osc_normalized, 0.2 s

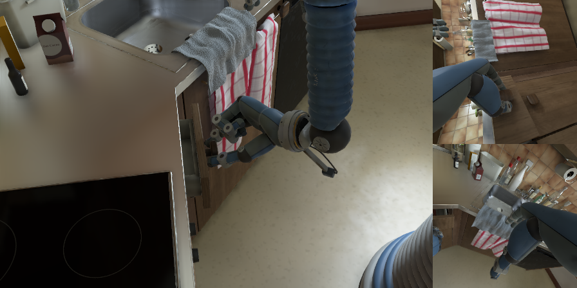R 717 102 1036, 0 0 -100, 100 0 0, 154, tips 26 -17 196, 37 167 199, 7 168 200, -22 168 194. L 681 411 817, 57 63 -53, -74 67 0, 20, tips 26 -44 198, 28 -107 199, 11 -72 102, -18 -69 90. Camera 184 953 1637, 45 -50 -74, -76 -64 -3

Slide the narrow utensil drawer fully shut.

[0.000, 0.000, 0.000, 0.000, 0.000, 0.000, -1.00, 0.000, 0.000, 0.000, 0.000, 0.000, 0.000, 0.000, 0.000, 0.000, 0.000, 0.000, 0.000, 0.110, 0.117, 0.000, 0.000, 0.000, 0.000, 0.94, 0.000, 0.000, 0.000, 0.000, 0.000, 0.000, 0.000, 0.000, 0.000, 0.000, 0.000, 0.000]
